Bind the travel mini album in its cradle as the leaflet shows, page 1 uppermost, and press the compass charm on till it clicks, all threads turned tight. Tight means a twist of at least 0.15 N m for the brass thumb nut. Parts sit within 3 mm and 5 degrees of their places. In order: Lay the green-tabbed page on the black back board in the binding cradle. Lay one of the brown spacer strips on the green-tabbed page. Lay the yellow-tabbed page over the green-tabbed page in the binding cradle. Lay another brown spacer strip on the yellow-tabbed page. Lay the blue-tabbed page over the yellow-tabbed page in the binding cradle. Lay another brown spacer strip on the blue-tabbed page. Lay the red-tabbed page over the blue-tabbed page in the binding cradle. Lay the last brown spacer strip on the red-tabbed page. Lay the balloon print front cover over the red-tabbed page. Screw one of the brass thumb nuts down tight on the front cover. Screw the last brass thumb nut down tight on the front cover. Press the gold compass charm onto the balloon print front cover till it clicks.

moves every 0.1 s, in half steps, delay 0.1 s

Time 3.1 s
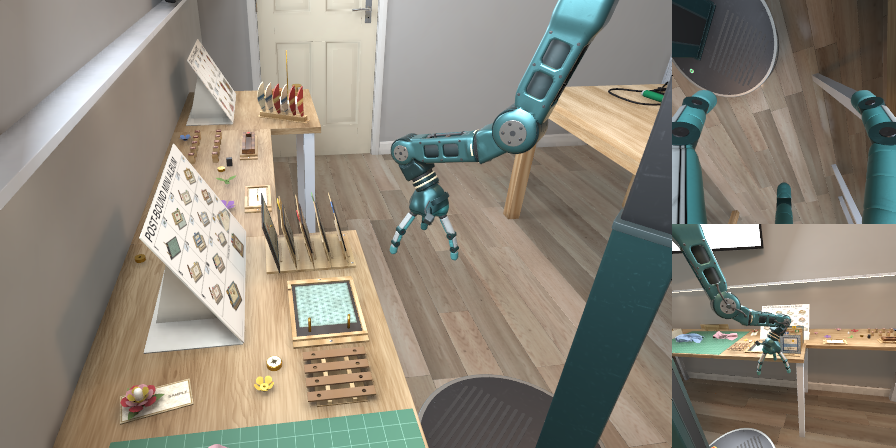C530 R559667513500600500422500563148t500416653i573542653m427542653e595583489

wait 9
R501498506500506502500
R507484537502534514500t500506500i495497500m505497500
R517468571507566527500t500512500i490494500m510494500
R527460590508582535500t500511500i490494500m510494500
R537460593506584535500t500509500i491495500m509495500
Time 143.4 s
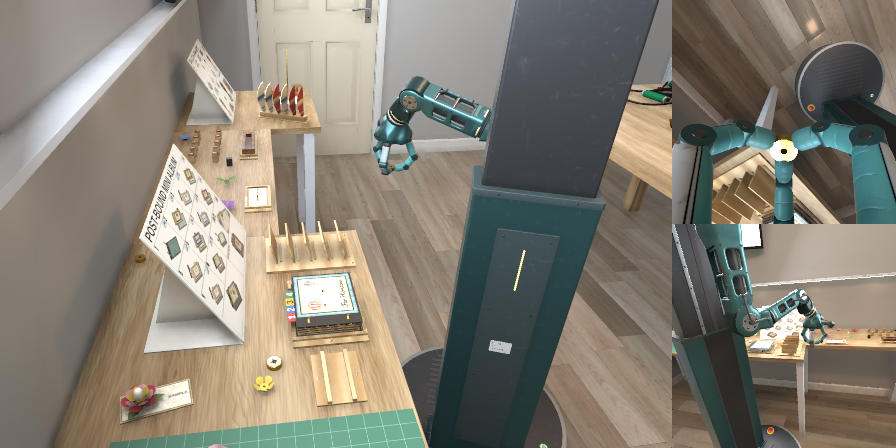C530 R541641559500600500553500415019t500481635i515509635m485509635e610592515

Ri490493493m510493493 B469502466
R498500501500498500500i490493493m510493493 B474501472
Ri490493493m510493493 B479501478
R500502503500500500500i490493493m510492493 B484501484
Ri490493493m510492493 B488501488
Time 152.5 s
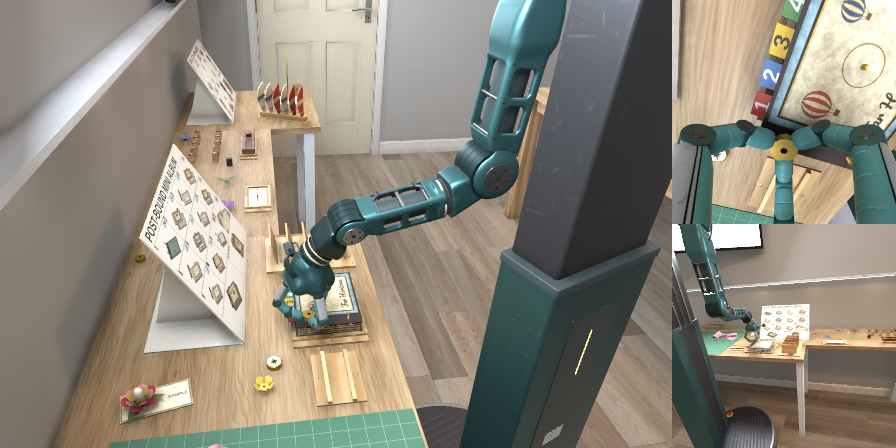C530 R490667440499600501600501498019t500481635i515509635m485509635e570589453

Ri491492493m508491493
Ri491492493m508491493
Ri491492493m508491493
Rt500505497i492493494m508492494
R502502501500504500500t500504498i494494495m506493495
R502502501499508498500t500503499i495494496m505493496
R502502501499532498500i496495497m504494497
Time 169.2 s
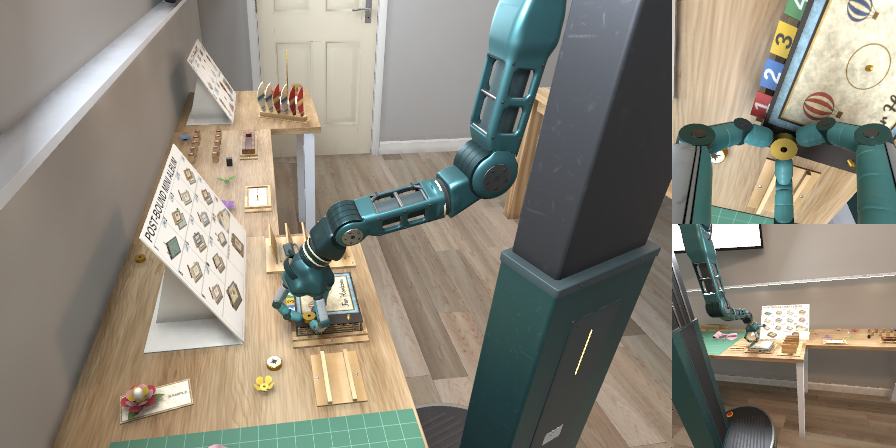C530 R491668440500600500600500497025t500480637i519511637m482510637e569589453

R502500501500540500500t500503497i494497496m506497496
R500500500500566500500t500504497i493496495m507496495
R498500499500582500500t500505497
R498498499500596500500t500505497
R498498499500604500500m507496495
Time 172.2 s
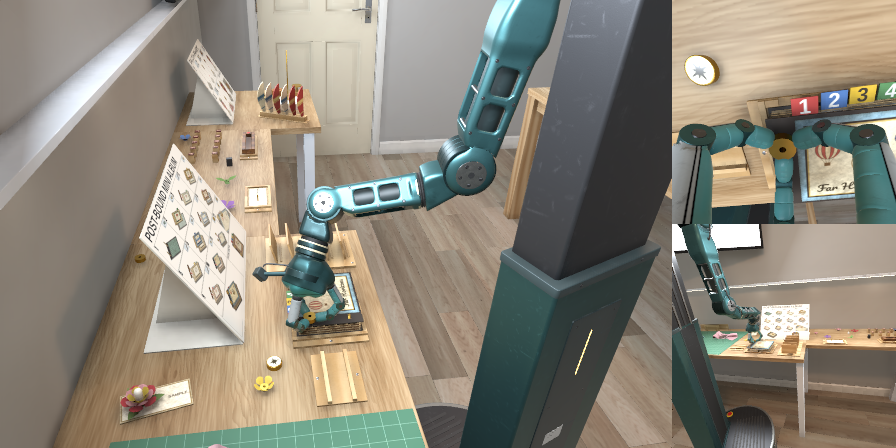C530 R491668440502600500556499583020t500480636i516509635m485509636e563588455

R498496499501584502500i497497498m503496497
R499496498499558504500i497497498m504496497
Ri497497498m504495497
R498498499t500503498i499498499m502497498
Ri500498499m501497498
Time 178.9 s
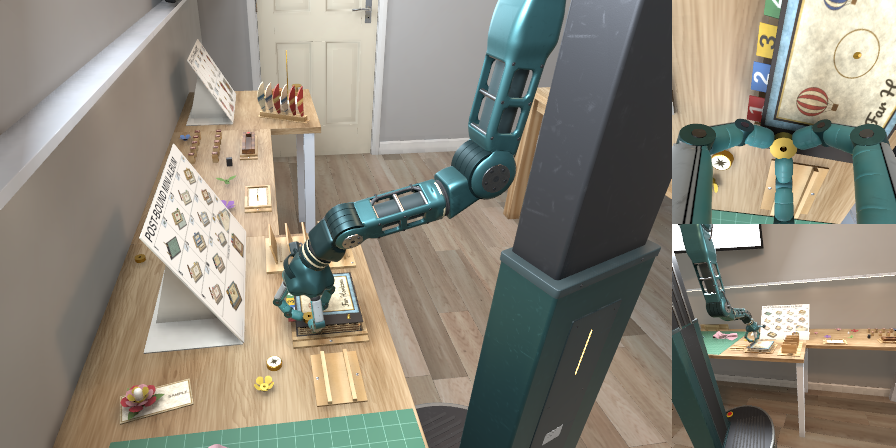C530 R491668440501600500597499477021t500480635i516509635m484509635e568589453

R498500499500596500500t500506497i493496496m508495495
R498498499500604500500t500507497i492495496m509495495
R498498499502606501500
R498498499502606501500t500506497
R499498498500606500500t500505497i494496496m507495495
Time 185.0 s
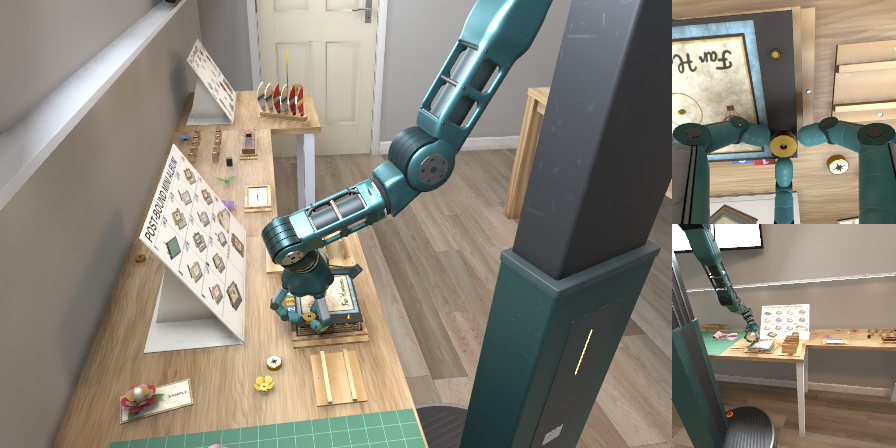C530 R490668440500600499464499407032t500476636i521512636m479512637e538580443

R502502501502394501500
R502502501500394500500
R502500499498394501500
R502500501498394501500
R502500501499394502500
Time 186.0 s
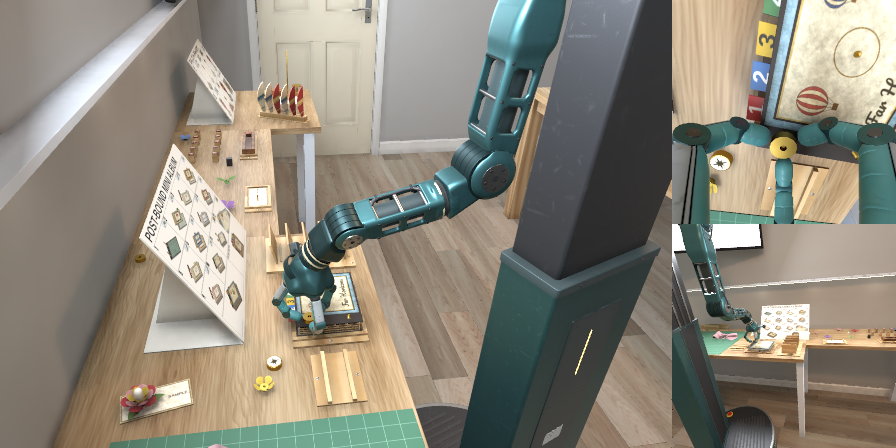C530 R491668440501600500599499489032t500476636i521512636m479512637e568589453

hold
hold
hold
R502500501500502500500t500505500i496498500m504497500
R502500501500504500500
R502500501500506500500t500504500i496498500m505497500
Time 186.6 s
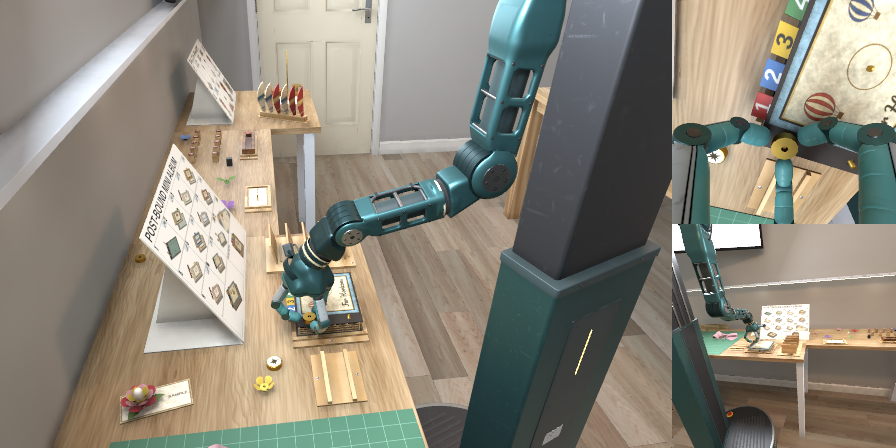C530 R490668440500600500600500498030t500477636i520512636m479512637e569589453

R500500500500514500500t500501499i497498498m503498498
R502500501500538500500t500505497i493496495m507496495
R500500500500564500500m507496495
R500500500500582500500t500506497i493496496m508495495
R498498499500596500500t500506496m508495494
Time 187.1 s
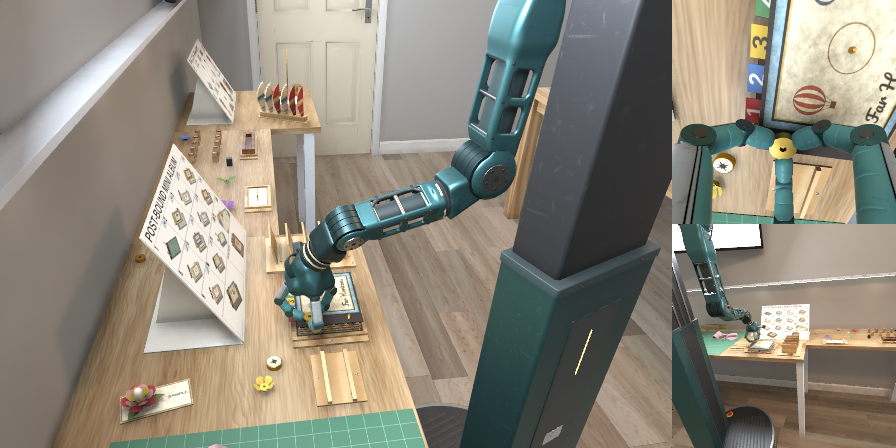C530 R491668440500600500596500471021t500481636i516509635m484509636e568589453

R498500499500606500500
R498500499500610500500i493496495
R498498499500610500500t500505497i494496496m507495495
R498498499500610500500
R498498499501610498500t500504498i495497497m506496496
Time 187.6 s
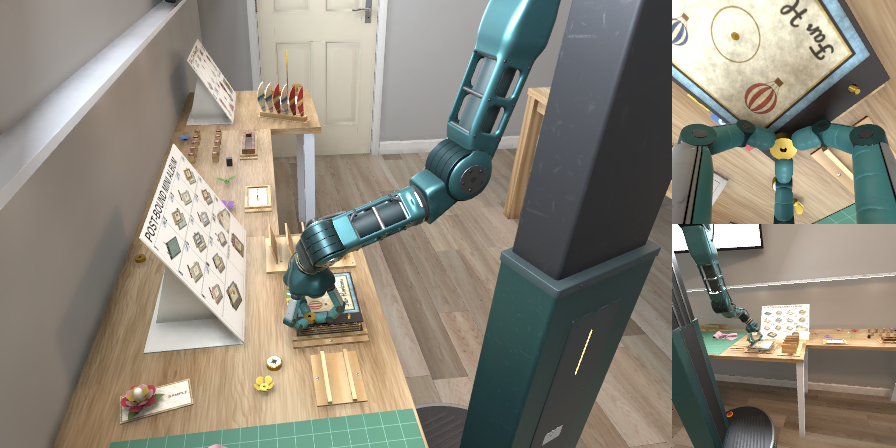C530 R491668440499600500533500406020t500481635i515509635m484509635e554586446

R498498499501610498500
R498498499499610498500m506496497
R500498500498610499500i496497498m505496497
R500498500498610499500
R500500500498610499500t500503498i496497498m505497497
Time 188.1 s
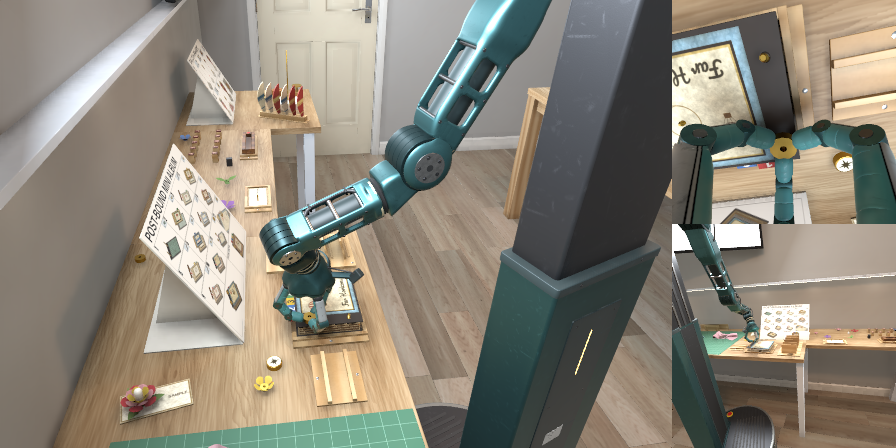C530 R490668440499600501438500421020t500481635i516509635m484509636e536579443

R500498500498610499500i496497498m504497497
R500498500498612499500i497498498m504497497
R500500500498610499500i497498498m504497497
R499500502498610499500t500502499i499499499m502498498
R501498502498610499500i499499499m502498498
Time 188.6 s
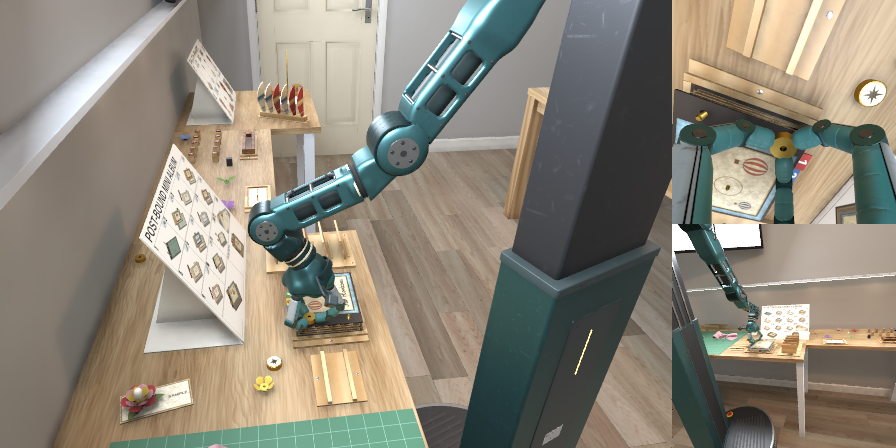C530 R490668440500600501401500510021t500481636i516509635m484509636e529576449

R499498502499610502500i497498498m502498498
R499500502499592502500t500503498i495496497m503497498
R502500501498552499500t500504497i494495496m505496497
Ri495496497m504497498
R500500500499502502500t500503498i496497497m503497498
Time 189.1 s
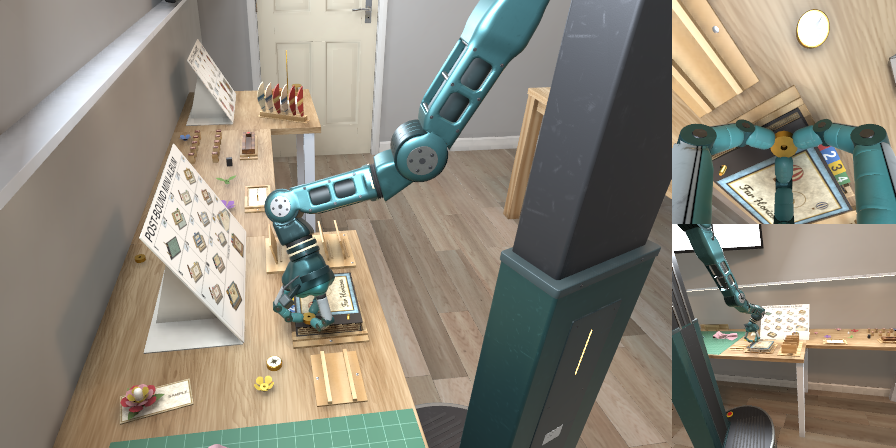C530 R491668440501600500440500580021t500481635i516509635m484509635e539582454

Ri495496497m504497498
Rt500504497i494496496m504497497
Rt500507495i490493493m509494494
R500500500500502500500t500513492i483489487m515490488
R500500500500520500500t500515490i481488484m518489486
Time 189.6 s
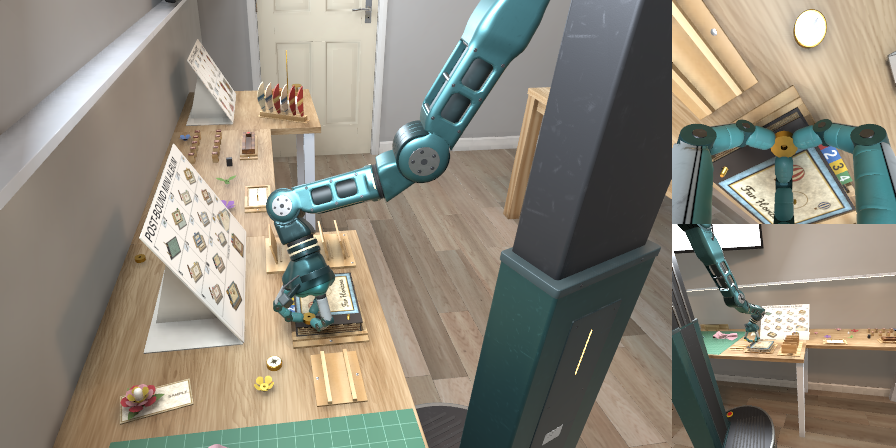C530 R491668440500600500441500580020t500481635i516509635m485509635e540582455

R499500502500556500500i481488484
R499500502500586500500i481488484
R499500502500598500500i481488484
R499502502500600500500i481488483
R499502502500600500500i481488483
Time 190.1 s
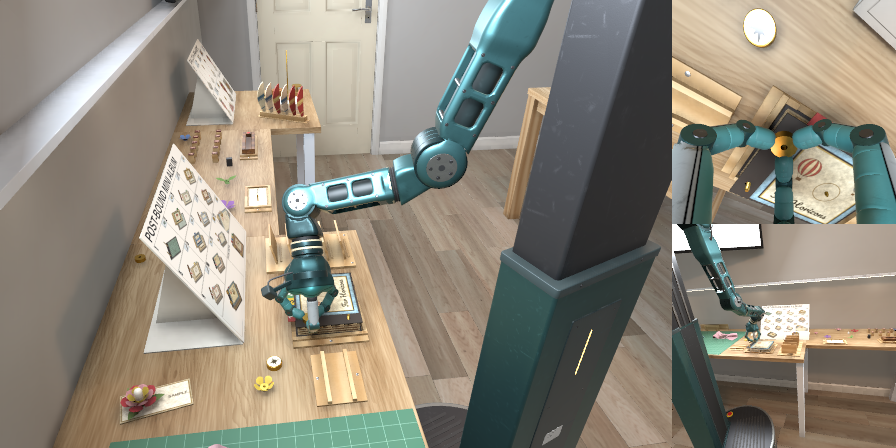C530 R491668440500600500490500599020t500481635i516509635m485509635e550586455

R499502502502600501500i481488483
R499502502502602501500i481487483
R501502502502598501500i481487483
R501502502499590502500i481487483
R501502502499580502500i481487483
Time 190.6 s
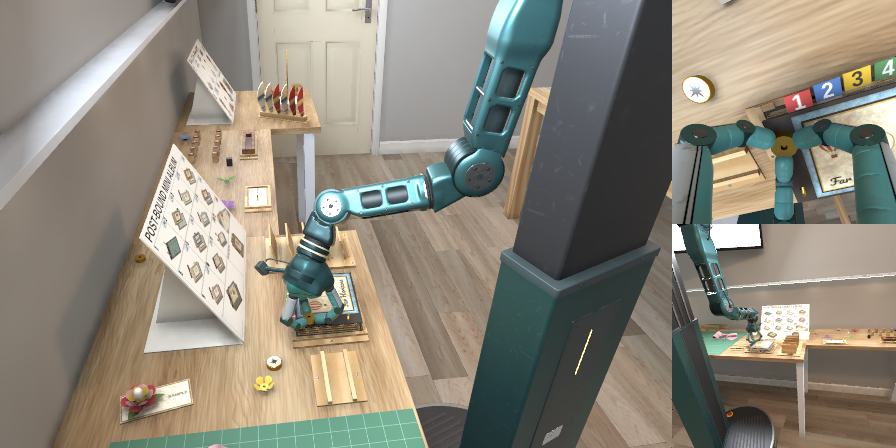C530 R491668440501600500571499570020t500481635i516509635m485509635e565589454

R501502502502556501500t500515489i481487483
R501502502502526501500i481487483m517489485
Ri481487483
Ri481487484m517489486
Rt500513491i483488486m516490488
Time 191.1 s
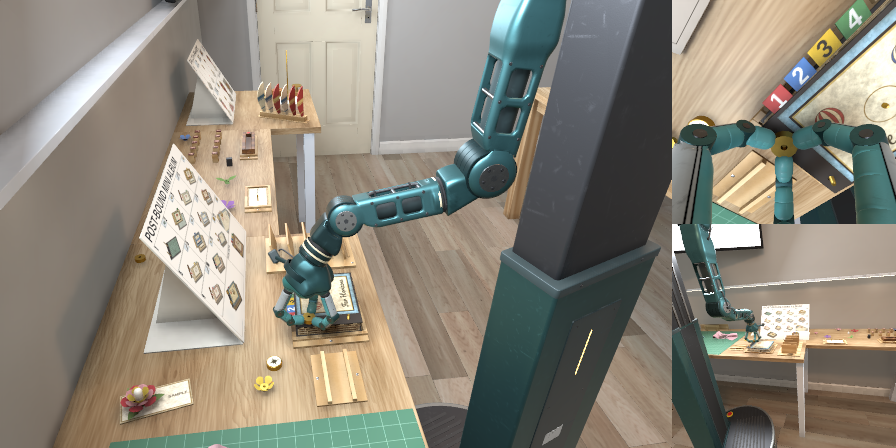C530 R491668440500600500593500536020t500481635i516509635m485509635e569589454

R501500504t500506496i492494494m508495495
Rt500499500i499500500m501500500
R501498502i501500500m499500500
Rt500498500i502501500m498501500
R499498502500496500500t500498500i502501500m498501500
R499498502500492500500t500497500i503502500m497502500
R499500502500470500500t500497499
R500500500500442500500
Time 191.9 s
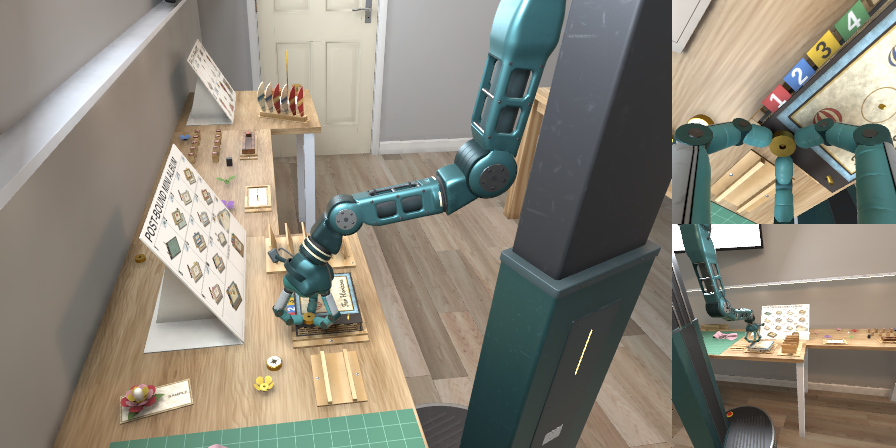C530 R491667440500600500592500539026t500478636i519511636m482510636e569589454

R500500500500422500500t500499500m498501500
R498500499500414500500t500500501
R498500501500408500500
R498500501498406499500i501500501
R498500501498406499500
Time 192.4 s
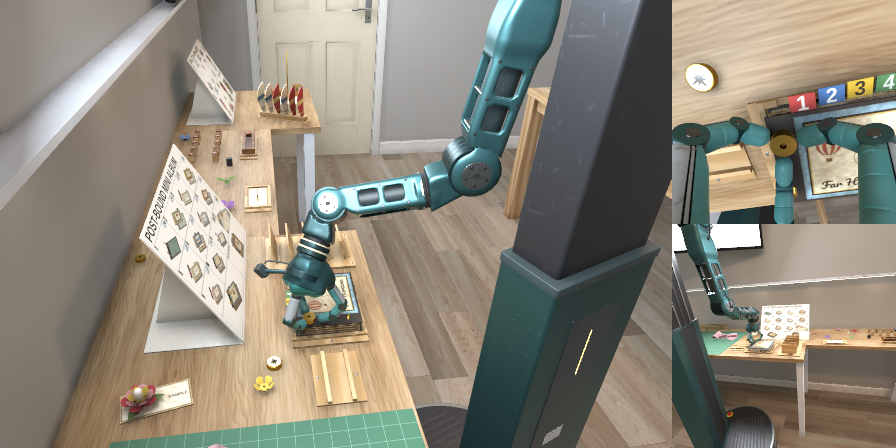C530 R491668440500600501547500588031t500476636i520512636m479512636e562588455

R498502501500408500500
R500502500501426498500
R500500500501460498500m500500501
hold
hold
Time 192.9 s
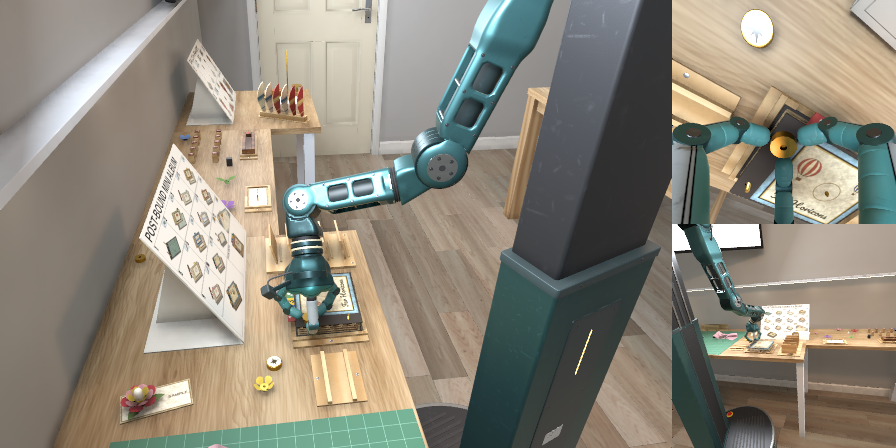C530 R491668440500600500481500598032t500476636i521512637m479512636e548585455

R500500500500502500500t500502500i498499500m502499500
R498500499t500505500i495497500m505497500
R498500499500504500500
Rt500504501i495497500m505497500
R500500500500504500500t500499500i499500499m501500499
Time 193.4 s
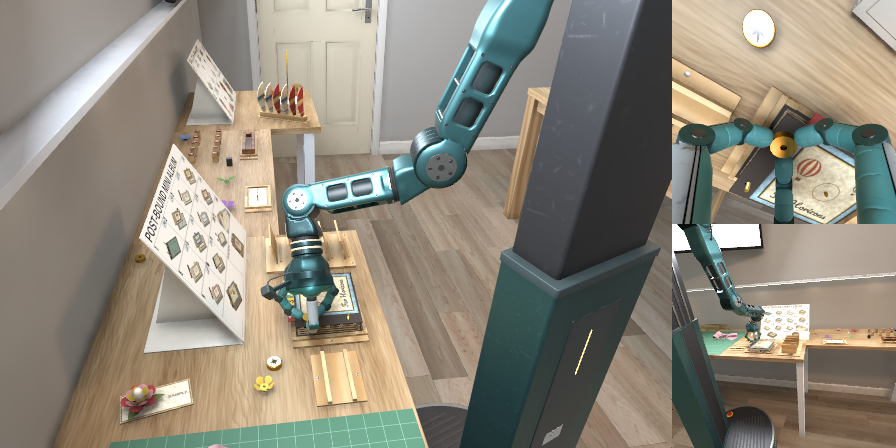C530 R490668440500600500482500598024t500479636i517510637m483510637e548585455

R500500500500512500500t500505496i491495494m508495494
R500500500500542500500t500512491i484491486m516491486
R500500500500572500500t500516489i479488482m521488482
R502500501500590500500t500514490
R502498499500594500500t500513491i482490485m520488484
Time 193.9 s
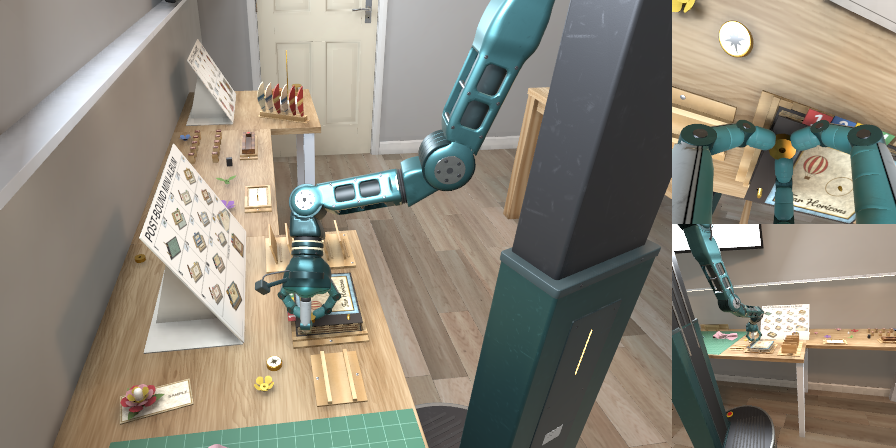C530 R490668440500600500511500599018t500482635i514508635m484509635e554587455

R502498499501594502500i483490486
R501498498501592502500t500515490m518489485
R501498498502588501500
R498498499502584501500
R496498499499562502500
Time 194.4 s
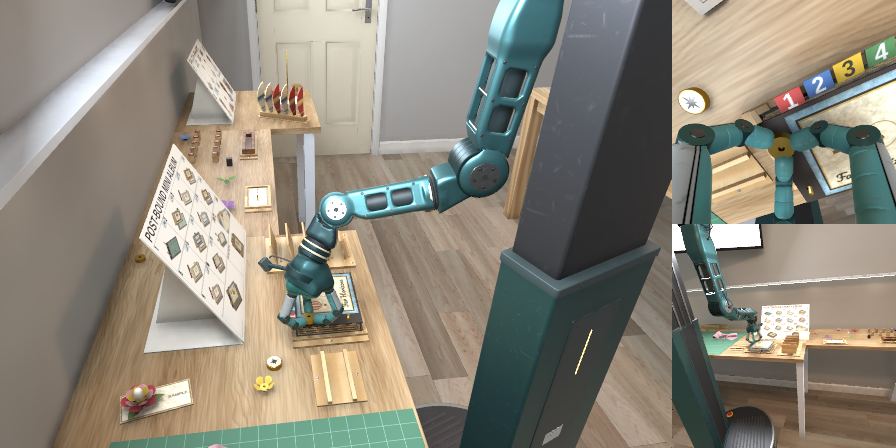C530 R491668440501600500580499560018t500480635i514508635m486508635e567589454

hold
hold
R496498501502504501500
Ri483489486m517489486
hold
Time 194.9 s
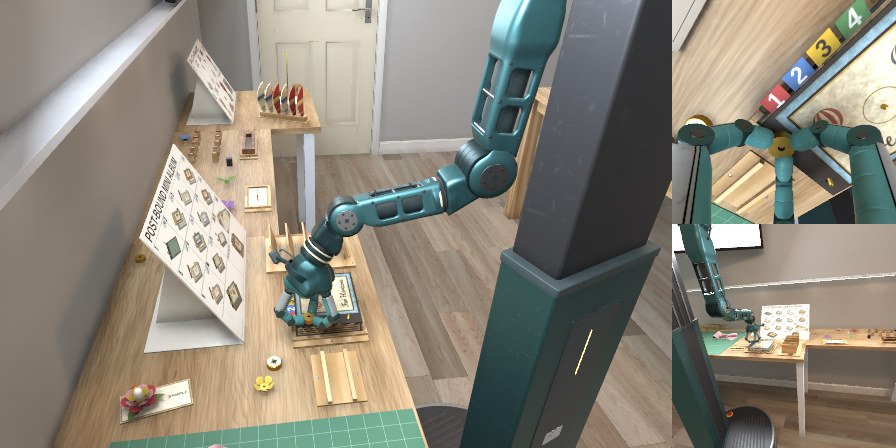C530 R491668440500600500593500537018t500480635i514508635m486508635e570589454

Rt500515491i484490487m516489487
Rt500507496i492494495m508494495
Rt500500499i499500500m501500500
Rt500499500i501500500m499500500
Rt500499499
Rt500498500i501501499m499500499
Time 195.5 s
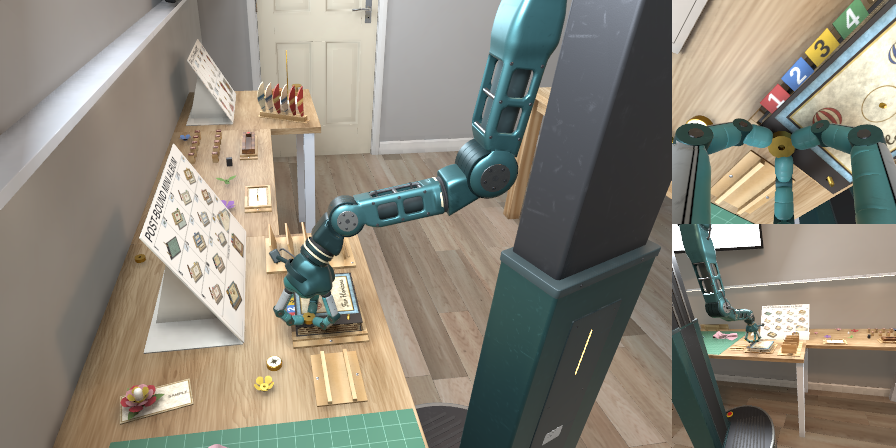C530 R491668440500600500593500537022t500478636i515509636m484509636e570589454

Rt500497500i502501499m499501499
Rt500496500i506504500m495503499
Rt500498501m494503500
Ri504502501
Rm498501501
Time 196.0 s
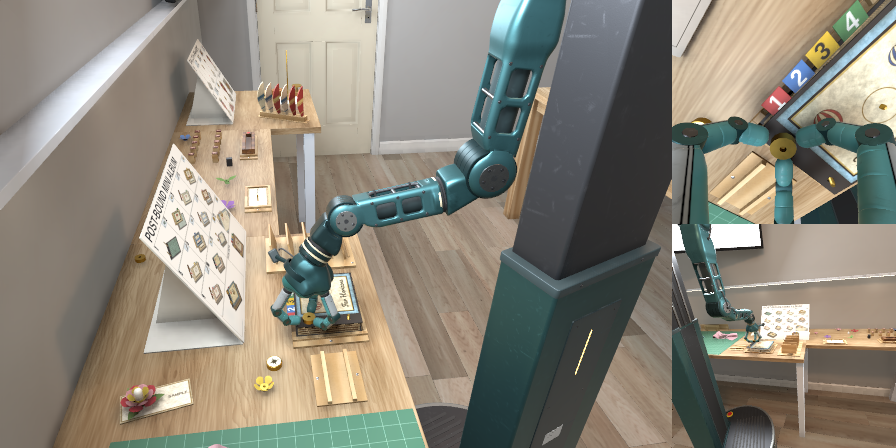C530 R490668440500600500593500536032t500474636i520512635m479512635e569589454

Rm500500501
hold
R500498500
R500494500
R500478500
R502458501
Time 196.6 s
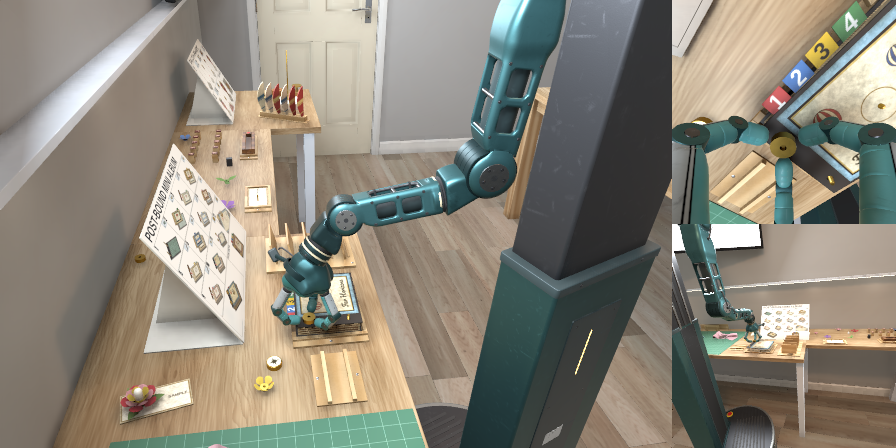C530 R490667440500600500593500536034t500474636i521512636m478513637e569589454

R503450497498482508500
R508456492493452521500
R511464488492430531500
R509464488494422538500
R507462487497420543500
